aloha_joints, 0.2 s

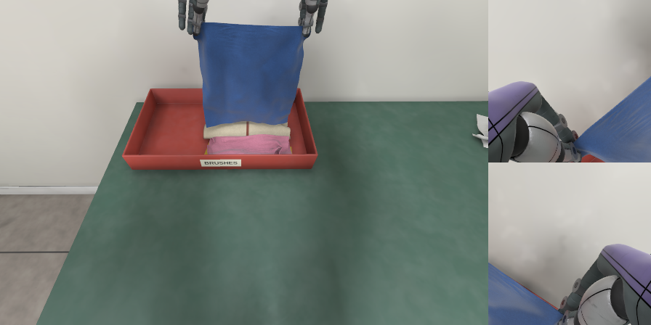R joints 141 32 -116 87 82 -59 58, 626 -127 355, 5 0 -100, 100 1 5, 0, tips 14 43 125, 22 48 125, 8 50 126, -13 47 122. L joints 138 22 -112 83 74 -73 59, 624 100 355, 4 25 -97, -100 -1 -5, 0, tips 16 -47 124, 23 -54 127, 5 -42 123, -13 -47 122. Torso joints 470. Base. Head 0 54. Camera 140 0 549, 59 0 -81, 0 -100 0
[2.412, 0.380, -1.952, 1.445, 1.299, -1.279, 1.038, 0.00, 0.016, -0.047, 0.124, 0.023, -0.054, 0.127, 0.005, -0.042, 0.123, -0.013, -0.047, 0.122, 2.462, 0.561, -2.021, 1.514, 1.437, -1.022, 1.020, 0.00, 0.014, 0.043, 0.125, 0.022, 0.048, 0.125, 0.008, 0.050, 0.126, -0.013, 0.047, 0.122, 0.470, 0.000, 0.000, 0.000, 0.001, 0.944]

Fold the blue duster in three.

[2.437, 0.370, -1.956, 1.444, 1.266, -1.285, 1.046, 0.00, 0.020, -0.084, 0.103, 0.018, -0.025, 0.113, 0.005, -0.035, 0.118, -0.013, -0.047, 0.122, 2.489, 0.556, -2.025, 1.516, 1.404, -1.019, 1.033, 0.00, 0.021, 0.083, 0.102, 0.018, 0.025, 0.113, 0.005, 0.038, 0.119, -0.013, 0.047, 0.122, 0.471, 0.000, 0.000, 0.000, -0.001, 0.944]
